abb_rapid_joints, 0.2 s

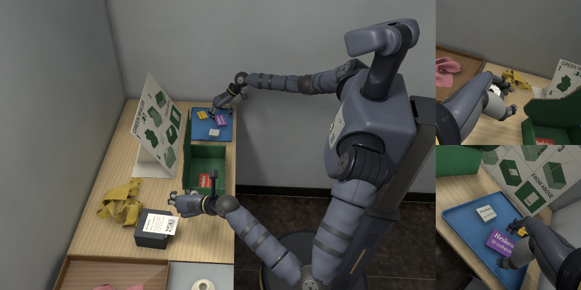R joints 30 44 -24 63 73 -54 -41, 595 -420 835, -1 1 -100, 88 47 0, 66, tips 15 6 124, 24 88 125, 7 88 126, -10 40 66, -21 39 59. L joints 12 43 -21 113 26 -44 89, 584 212 996, 42 -69 -59, -85 -52 0, 30, tips 15 -25 124, 23 -69 125, 7 -69 125, -10 -41 66, -21 -39 59. Torso joints 776. Base. Camera 296 906 1949, 17 -70 -69, -97 -24 1
T_ROB_R: MoveAbsJ [29.6,44.1,-23.6,62.7,72.5,-54.3,-40.5], vmax, fine, tool0;
T_ROB_R: g_MoveTo 66.2;
T_ROB_R: Set_thumb [15.2,6.3,124.3];
T_ROB_R: Set_index [24.0,87.5,125.5];
T_ROB_R: Set_middle [6.6,87.5,125.6];
T_ROB_R: Set_ring [-9.7,40.0,65.8];
T_ROB_R: Set_little [-21.5,39.2,59.2];
T_ROB_L: MoveAbsJ [12.3,43.4,-21.3,112.6,25.9,-44.1,88.9], vmax, fine, tool0;
T_ROB_L: g_MoveTo 29.6;
T_ROB_L: Set_thumb [15.3,-24.8,123.9];
T_ROB_L: Set_index [23.5,-69.4,125.3];
T_ROB_L: Set_middle [6.6,-69.4,125.2];
T_ROB_L: Set_ring [-9.6,-40.7,66.1];
T_ROB_L: Set_little [-20.9,-38.8,59.3];
Set_torso [775.7];
Set_base [0.0,0.0,0.0];

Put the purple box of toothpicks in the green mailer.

T_ROB_R: MoveAbsJ [29.1,43.2,-23.5,61.1,72.6,-52.7,-42.4], vmax, fine, tool0;
T_ROB_R: g_MoveTo 66.4;
T_ROB_R: Set_thumb [15.2,6.6,124.3];
T_ROB_R: Set_index [24.0,87.7,125.5];
T_ROB_R: Set_middle [6.6,87.7,125.6];
T_ROB_R: Set_ring [-9.8,40.1,65.0];
T_ROB_R: Set_little [-21.3,39.1,59.3];
T_ROB_L: g_MoveTo 30.0;
T_ROB_L: Set_thumb [15.4,-24.7,123.9];
T_ROB_L: Set_index [23.5,-69.3,125.3];
T_ROB_L: Set_middle [6.9,-69.4,125.5];
T_ROB_L: Set_ring [-9.7,-40.8,66.2];
T_ROB_L: Set_little [-20.9,-38.6,59.3];
